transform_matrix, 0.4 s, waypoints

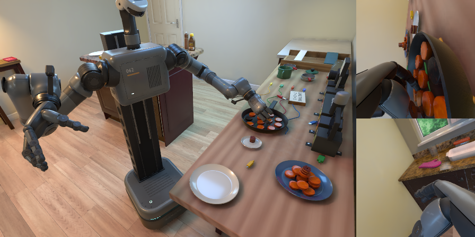R 488 -390 292, 78 43 -46, 44 -89 -9, 96, tips 17 -13 122, 29 106 123, 6 107 125, -18 107 121. L 520 458 22, 54 49 -68, -75 65 -13, 17, tips 17 -23 124, 26 -70 125, 6 -44 75, -13 -40 67. Camera 953 -345 576, -71 44 -54, 56 82 -7
right matrix: 0.453 0.439 0.776 0.488 0.134 -0.894 0.428 -0.390 0.882 -0.089 -0.464 0.292; gripper: 0.096; thumb: 0.017 -0.013 0.122; index: 0.029 0.106 0.123; middle: 0.006 0.107 0.125; ring: -0.018 0.107 0.121
left matrix: -0.378 -0.753 0.539 0.520 -0.584 0.646 0.492 0.458 -0.719 -0.129 -0.683 0.022; gripper: 0.017; thumb: 0.017 -0.023 0.124; index: 0.026 -0.070 0.125; middle: 0.006 -0.044 0.075; ring: -0.013 -0.040 0.067

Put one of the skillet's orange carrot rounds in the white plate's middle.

right matrix: 0.453 0.439 0.776 0.488 0.134 -0.894 0.428 -0.390 0.881 -0.089 -0.464 0.292
left matrix: -0.377 -0.753 0.540 0.520 -0.585 0.646 0.492 0.457 -0.718 -0.130 -0.683 0.022; gripper: 0.001; thumb: 0.017 -0.027 0.123; index: 0.026 -0.067 0.124; middle: 0.006 -0.044 0.072; ring: -0.013 -0.040 0.064
